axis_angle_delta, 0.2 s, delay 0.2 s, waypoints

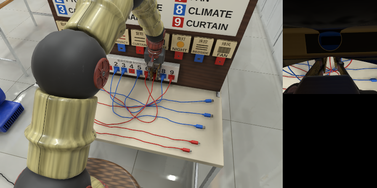R 728 -105 101, 11 -1 -99, -6 -100 0, 21. Camera -42 -175 820, 66 12 -74, 17 -99 -1

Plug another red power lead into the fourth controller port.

position: -1.8 0.8 1.8; rotation: 0.12 0.99 0.09 0.6; gripper: 2.0
